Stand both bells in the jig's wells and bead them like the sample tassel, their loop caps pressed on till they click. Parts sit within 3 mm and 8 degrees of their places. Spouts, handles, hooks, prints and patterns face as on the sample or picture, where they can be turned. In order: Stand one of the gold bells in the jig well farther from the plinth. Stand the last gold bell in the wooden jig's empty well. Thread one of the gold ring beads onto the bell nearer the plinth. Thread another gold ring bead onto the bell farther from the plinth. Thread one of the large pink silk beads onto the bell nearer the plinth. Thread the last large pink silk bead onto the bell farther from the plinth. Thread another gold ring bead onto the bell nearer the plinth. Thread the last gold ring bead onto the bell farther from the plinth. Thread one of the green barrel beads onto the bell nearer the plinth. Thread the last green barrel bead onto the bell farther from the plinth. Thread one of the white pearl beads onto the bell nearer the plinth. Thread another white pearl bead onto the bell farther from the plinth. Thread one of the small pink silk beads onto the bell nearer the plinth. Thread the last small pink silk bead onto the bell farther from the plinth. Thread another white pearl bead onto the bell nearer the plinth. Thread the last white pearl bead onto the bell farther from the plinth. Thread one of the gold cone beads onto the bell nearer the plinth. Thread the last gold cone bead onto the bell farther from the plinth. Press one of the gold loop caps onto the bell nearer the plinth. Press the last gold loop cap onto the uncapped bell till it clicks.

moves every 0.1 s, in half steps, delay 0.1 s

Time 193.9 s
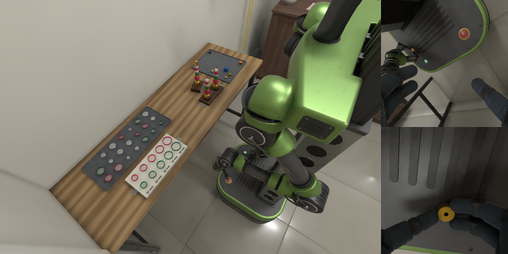C555 R602841408500600500405500532012t500485630i512515631m488513630e628715438 L531766360533590528409538485071t500545645i512457646m488457647e598691298

R500472500e500472500 L500472500e500472498
R500460500e500460498 L500462500e500460500
R500450500e500450500 L500450500e500450500
R500438500e506442503 L500440500e500444500
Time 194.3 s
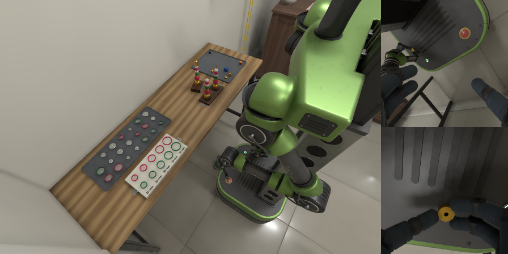C555 R602837408500600500405500532012t500485630i512515631m488513630e628711438 L531762360533590528409538485071t500545645i512457646m488457647e598688298

R500432500e510440504 L500432500e500440498
R500432500e510440504 L500432500e500440498
R500436500e506440503 L498436500e500440500
R500440500e502440500 L498440500e500440500
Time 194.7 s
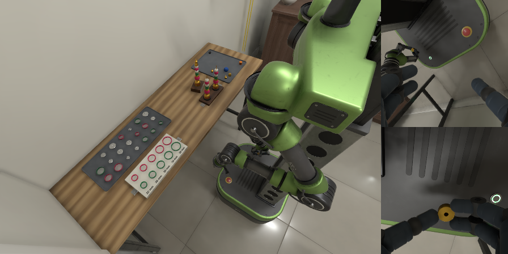C555 R603827408500600500405500532012t500485630i512515631m488513630e629702439 L531752360533590528409538485071t500545645i512457646m488457647e598679298

R500442500e500440498 L498440500e500440500
R500440500e500440498 L500440500e500440500
R500440500e502440500 L500438500e500440500
R500440500e500442500 L500442500e500440500
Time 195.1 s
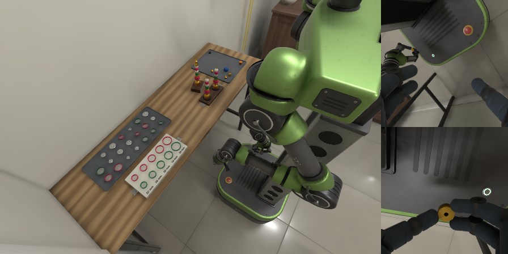C555 R603818408500600500405500532012t500485630i512515631m488513630e630693439 L531743360533590528409538485071t500545645i512457646m488457647e598670298

R500440500e502440500 L500440500e500440500
R500442500e500442498 L500442500e500440500
R500444500e498442498 L500442500e500442500
R500442500e500442500 L500442500e500442500
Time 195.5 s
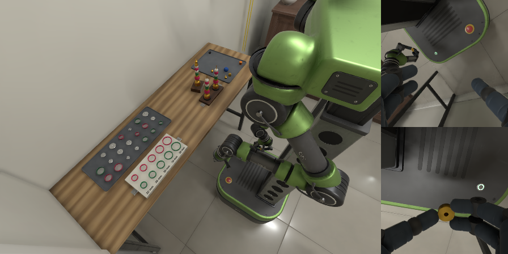C555 R603809408500600500405500532012t500485630i512515631m488513630e630684439 L531734360533590528409538485071t500545645i512457646m488457647e598661298

R500442500e500442500 L500442500e500442500
R500442500e500442498 L500444500e500442500
R500442500e500442498 L500442500e500442500
R500444500e498442498 L500444500e500442500
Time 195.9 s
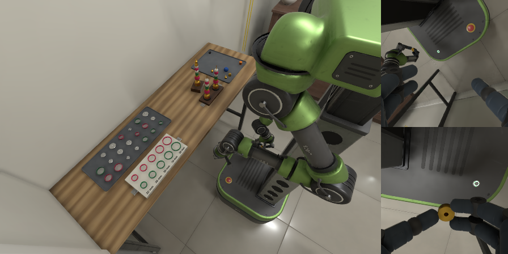C555 R603800408500600500405500532012t500485630i512515631m488513630e630675439 L531725360533590528409538485071t500545645i512457646m488457647e598652298

R500442500e500442498 L498442500e500442500
R500440500e500442500 L498442500e500442500
R500440500e500442500 L498442500e500442500
R500442500e500442498 L500442500e500442500
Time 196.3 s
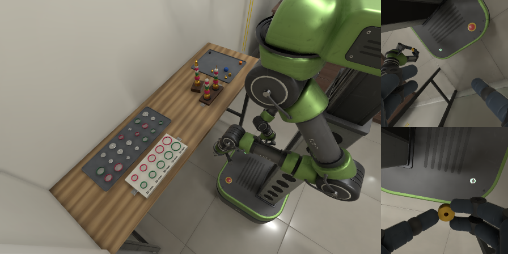C555 R603791408500600500405500532012t500485630i512515631m488513630e630666439 L531716360533590528409538485071t500545645i512457646m488457647e598643298

R500442500e500442498 L500442500e500442498
R500442500e500442498 L500442500e500442498
R498440500e500442500 L500440500e500442498
R500442500e500442498 L500442500e500442500
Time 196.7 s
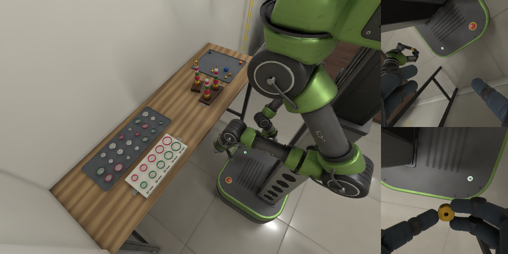C555 R603782408500600500405500532012t500485630i512515631m488513630e630657439 L531707360533590528409538485071t500545645i512457646m488457647e598634298

R500442500e500442498 L500442500e500442500
R500446500e496442497 L500446500e500442500
R500452500e491444494 L500452500e498442502
R500462500e489452492 L498462500e498452502
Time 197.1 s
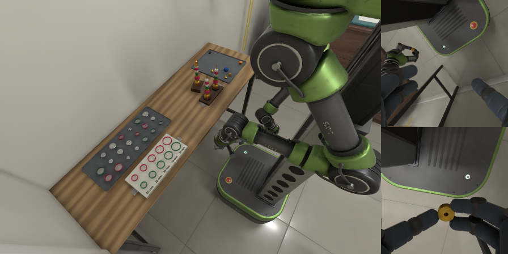C555 R603774408500600500405500532012t500485630i512515631m488513630e630649439 L531698360533590528409538485071t500545645i512457646m488457647e598625298

R500474500e491466494 L498474500e498466500
R498484500
L500492500
hold
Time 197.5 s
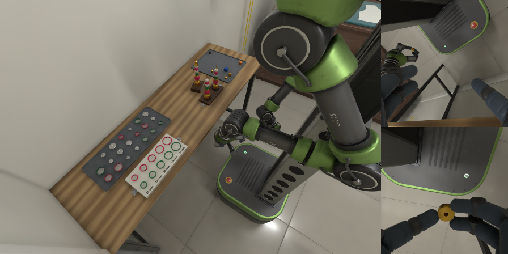C555 R603769408500600500405500532012t500485630i512515631m488513630e628642438 L531694360533590528409538485071t500545645i512457646m488457647e598619298

hold
hold
hold
R497486508500494500500
R493470517500488500500
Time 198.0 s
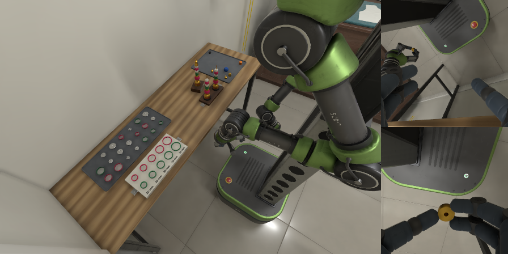C555 R602768408500600500405500532012t500485630i512515631m488513630e628642438 L531693360533590528409538485071t500545645i512457646m488457647e598618298

R490448527500478500500
R485430532500470500500
R482414536500464500500m500499499
R480404539502460500500
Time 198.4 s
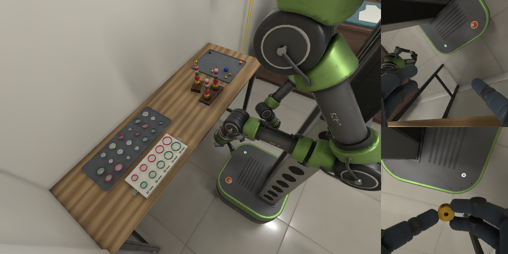C555 R601762411500600499403500523012t500485630i512515631m488513630e634641438 L531693360533590528409538485071t500545645i512457646m488457647e598618298

R477398543502458500500
R475396545502456502500
R473398542502456502500
R471398542501456504500
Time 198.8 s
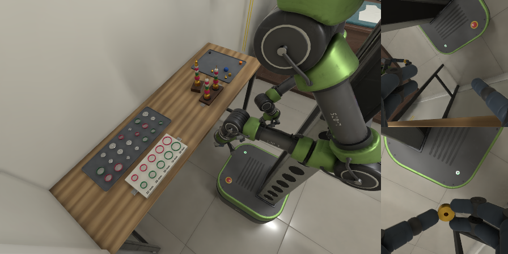C555 R598747417500600499400500502011t500485630i512515631m488512629e644637438 L531693360533590528409538485071t500545645i512457646m488457647e598618298

R463400541503454509500
R457402540502454512500
R451404541502452514500
R447404540501452516500
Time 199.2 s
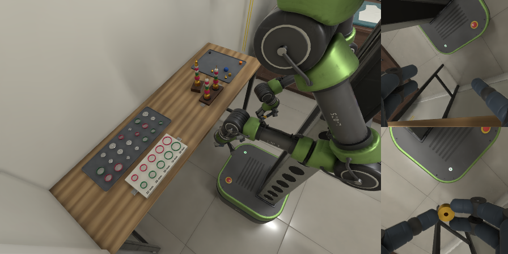C555 R593732423496600499402496478011t500485630i512515631m488512629e651634436 L531693360533590528409538485071t500545645i512457646m488457647e598618298

R448406544504450515500
R452406547506450513500 L498498500
R458408550509450508500 L496488499498506502500
R465410553510450504500 L493476503495512503500
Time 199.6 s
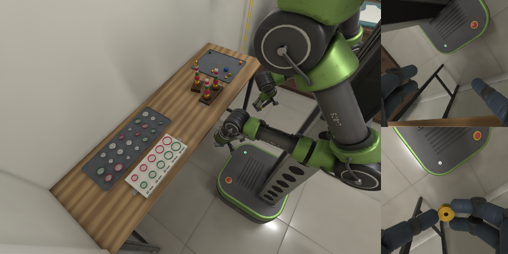C555 R585718429489599497412489454011t500485630i512515631m488512629e656632432 L531693360533590528409538485071t500545645i512457646m488457647e598618298

R471410556512452502500 L489464508495518505500
R478410559512456498500 L481458515495520505500
R484406564514464498500 L470454526499520508500
R487406569516470499500 L459452538501520508500
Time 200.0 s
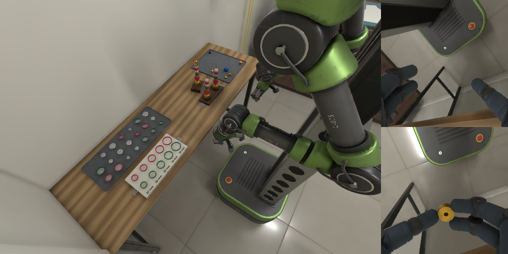C555 R580704437488599499427490432011t500485630i512515631m488512629e658631426 L530689361533591524407536491071t500545645i512457646m488457647e595619296

R488408573516476499500 L452454549502518511500
R486412575514478500500 L448456559504518511500
R473422579514478504500 L445460562506516511500
R462430583513476508500 L443464564508514511500
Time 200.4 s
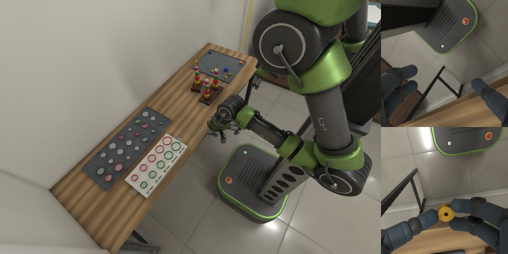C555 R578690448488599504438496422011t500485630i512515631m488512629e658630418 L524682367530593521405531501071t500545645i512457646m488457647e587625297

R450442587514474512500 L441470563510512514500
R443452592516472517500 L439474563510512516500
R436462595517474519500 L439478563510512516500
R432470598517478523500 L437478563509512518500
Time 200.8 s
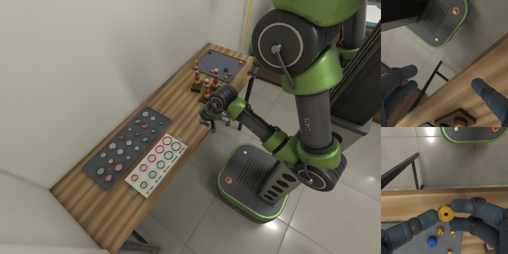C555 R571680461482598508449498414011t500485630i512515631m488512629e651633408 L515677377526594523403524509071t500545645i512457646m488457647e578632303

R427480600516482527500 L435482563507512519500
R425490599516488529500 L436484561507512521500
R425498599515490531500 L439488553504512523500
R424506597515492533500 L448492544504510523500
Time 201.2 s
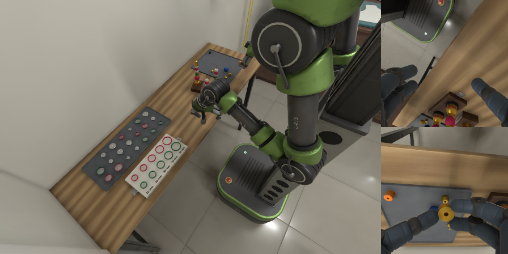C555 R560676476469594513459499409011t500485630i512515631m488512629e639637404 L505674386518595526402514517071t500545645i512457646m488457647e570637309

R424514595515494533500 L456494535503510521500
R422520593513494532500 L463496527503508519500
R420524593513494530500 L475498518502506512500
R421526591513494530500 L486500510501504508500
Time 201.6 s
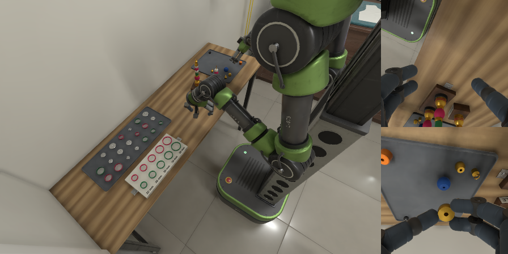C555 R547678491453586518463499407011t500485630i512515631m488512629e629641406 L497673393509596526403503522071t500545645i512457646m488457647e566640312

R423528589513494530500 L495500503
R426532583511496530500
R433538574510496528500
R439544565510498526500
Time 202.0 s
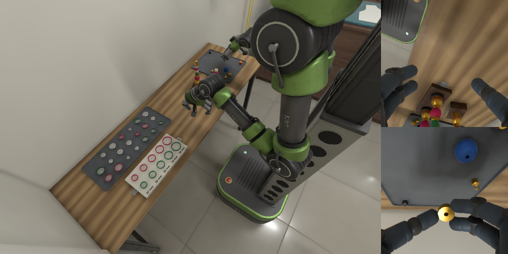C555 R535682505440577522466500406011t500485630i512515631m488512629e620643413 L495673394506596526403500524071t500545645i512457646m488457647e565640313

R449548553507498519500
R457552540505498517500
R467550529504500513500
R474546520504500511500
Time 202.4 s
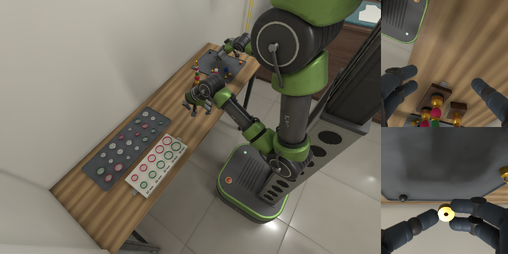C555 R526689515431568524467500405011t500485630i512515631m488512629e614645419 L495673394506596526403499524071t500545645i512457646m488457647e565640313

R486532512
hold
R498506500
Rm500500501
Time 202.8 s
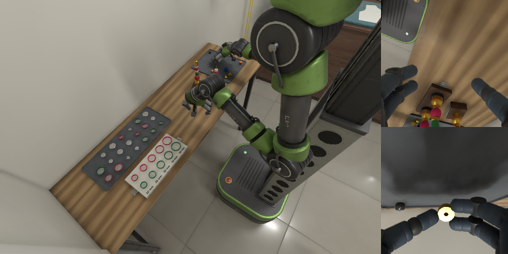C555 R523695518428565525468500405011t500485630i512515631m488512629e612645422 L495673394506596526403500524071t500545645i512457646m488457647e565640313

hold
hold
hold
hold
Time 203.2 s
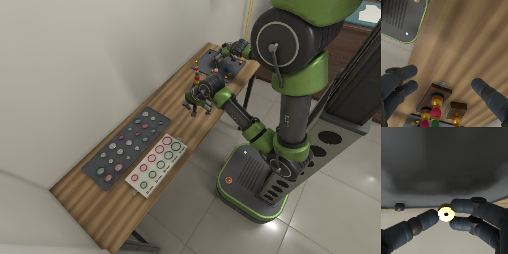C555 R522695518428564525467500405012t500485630i512515631m488513630e612645422 L495673394506596526403500524071t500545645i512457646m488457647e565640313

R502498498 L502498498
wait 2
R502508498 L502498498
R501518496
R501522496
R500518498
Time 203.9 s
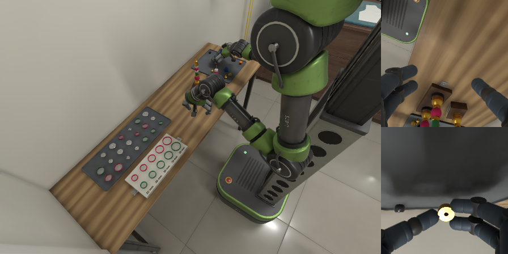C555 R523696517428564525467500405012t500485630i512515631m488513630e612645422 L495673394506596526403499524071t500545645i512457646m488457647e565640313

R500512498
Rt500501499i500498499m500499499
Rt500501500i500499500m500500499
Rt500499500i500501500m500501500
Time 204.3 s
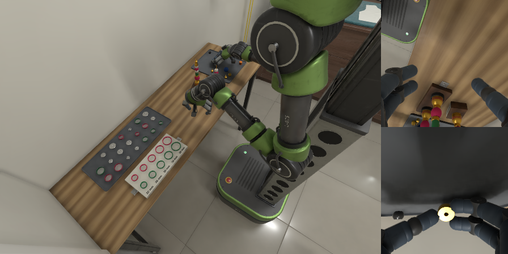C555 R523699517428564525467500405012t500485630i512515631m488513630e611645422 L495673394506596526403500524071t500545645i512457646m488457647e565640313

Rt500498500i500502500m500503500
Rt500496500i500504500m500504501
Rt500496500i500505500m500505501
Ri500505500m500504500
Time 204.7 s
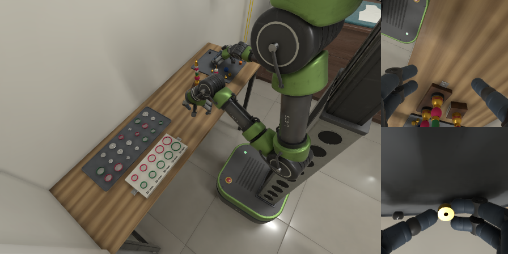C555 R523699517428564525467500405016t500483630i512517631m488515630e611645422 L495673394506596526403500524071t500545645i512457646m488457647e565640313

Rt500498500i500504500
hold
Ri500502501
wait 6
R502484498
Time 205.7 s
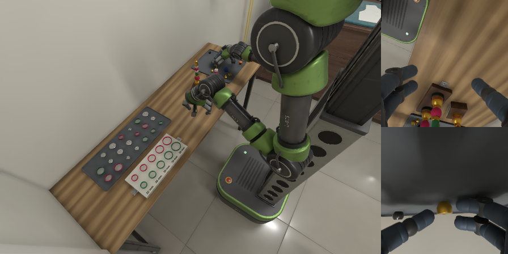C555 R523699517428564525467500405023t500479630i512522631m488518630e611645422 L495673394506596526403500524071t500545645i512457646m488457647e565640313

R502470498t500496499i500505500m500505500
R500458500499498494500t500487500i500513501m500513501
R496458497496496487500t500487501i500511501m500514502
R493460495492494474500
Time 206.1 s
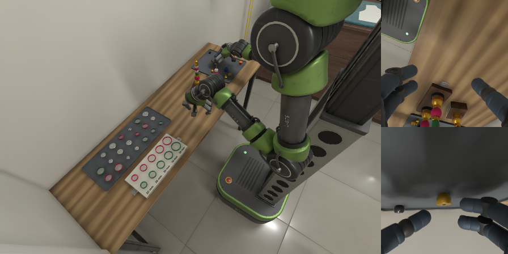C555 R523695517429565525468500405037t500472630i512529632m488525631e612645422 L495673394506596526403500524071t500545645i512457646m488457647e565640313

R491462492489492466500i500502500
R488468488486492459500
R486472486487490455500
R484482483487490453500
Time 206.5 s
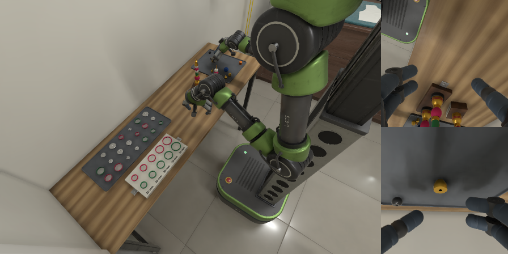C555 R521690516440578518471500404050t500466631i512533632m488533632e609645425 L495673394506596526403499524071t500545645i512457646m488457647e565640313

R486488484487490453500
R486494486487490453500
R488498486490490452500
R488502486490490452500
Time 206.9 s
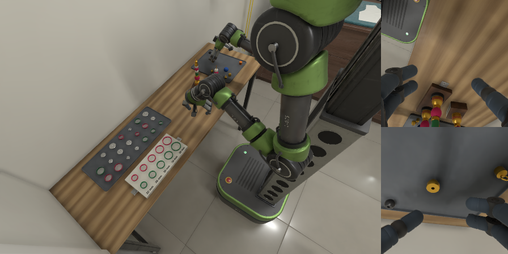C555 R520689514460591510476500403050t500466631i512533632m488533632e602645432 L495673394506596526403500524071t500545645i512457646m488457647e565640313

R486504486491490452500
R486506484489492454500
R486508484491492456500
R488506486492494462500
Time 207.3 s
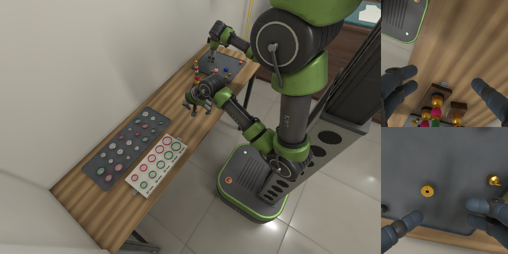C555 R518690512484599504482501402050t500466631i512533632m488533632e592643439 L495673394506596526403500524071t500545645i512457646m488457647e565640313

R492504489495494471500
hold
hold
hold
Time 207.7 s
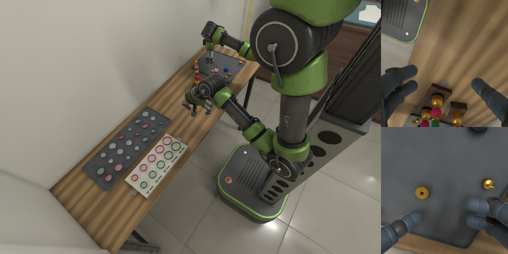C555 R517691510499600500484500401050t500466631i512533632m488533632e585641443 L495673394506596526403500524071t500545645i512457646m488457647e565640313

hold
R499506494t500496505i500504505m500504505
R500514490
R500514490
Rt500499502
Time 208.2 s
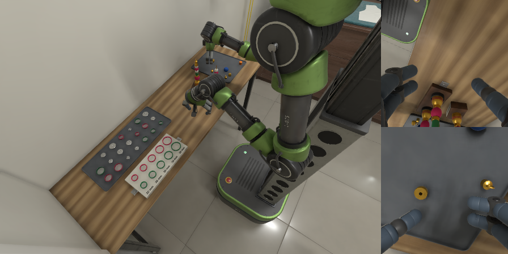C555 R517692509500600500485500401056t500463634i512536636m488536636e585641443 L495673394506596526403500524071t500545645i512457646m488457647e565640313

hold
hold
hold
R498498500494500501500t500493509i500506509m500506509
R496498499488500502500
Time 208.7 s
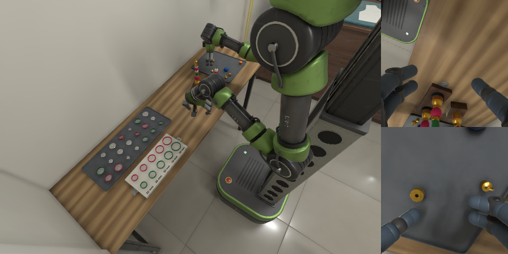C555 R517693509500600500485500401058t500462636i512537637m488537637e585641442 L495673394506596526403500524071t500545645i512457646m488457647e565640313

R492498499477500502500i500505508m500505508
R490498496473500504500
R492498497473500504500t500500501i500500501
R494498497477500502500
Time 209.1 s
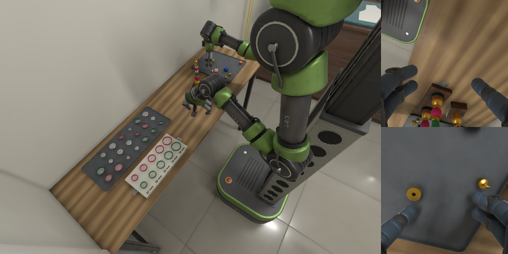C555 R516693508499600491485491402072t500455645i512544647m488544646e583640445 L495673394506596527403500524071t500545645i512457646m488457647e565640313

R496498497
R498498498492500501500
hold
hold
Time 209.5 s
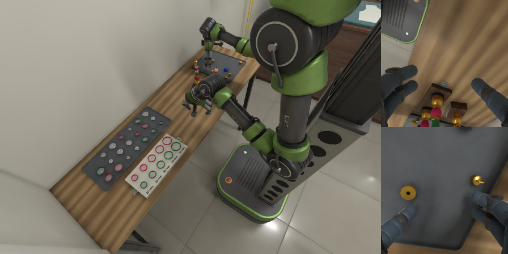C555 R515693508498598482485481403071t500455645i512544647m488544647e581639448 L495673394506596526403500524071t500545645i512457646m488457647e565640313

hold
R504506499
R507512497500500502500
R509512497
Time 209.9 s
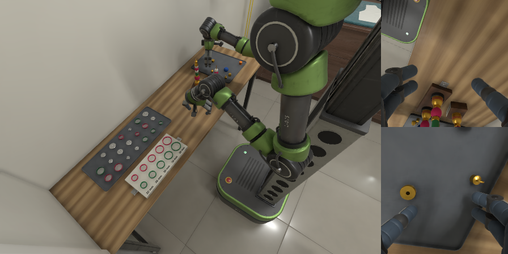C555 R515693508498598481485481403071t500455645i512544647m488544647e581639448 L495673394506596526403500524071t500545645i512457646m488457647e565640313

R511506498
R511500498
R511496498
R511496498
